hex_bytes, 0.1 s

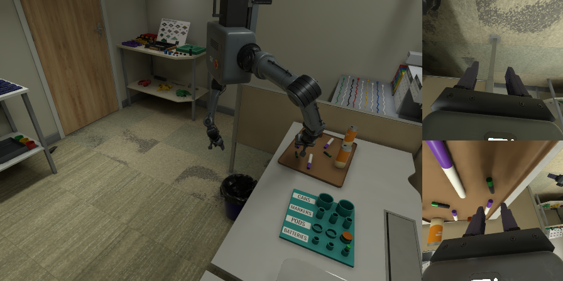R 531 777 1148, 11 77 63, -98 0 18, 36. L 116 1141 1624, 32 87 39, -77 0 63, 60. Base. Camera 1581, 2 56 83, 100 -4 0

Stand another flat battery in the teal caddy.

80D8008088008008009E48008008008008008005CC800800800
